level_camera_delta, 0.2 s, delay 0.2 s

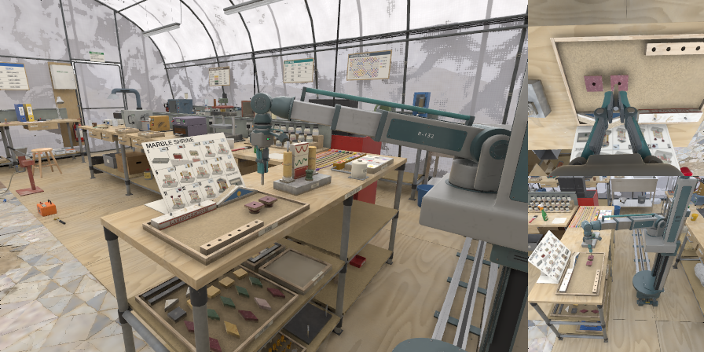R -6 250 990, 0 100 -1, -64 -1 -77, 9. Base. Camera 1294, 0 27 96, 100 0 0

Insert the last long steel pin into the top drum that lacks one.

R557473600501458500491 B500500500
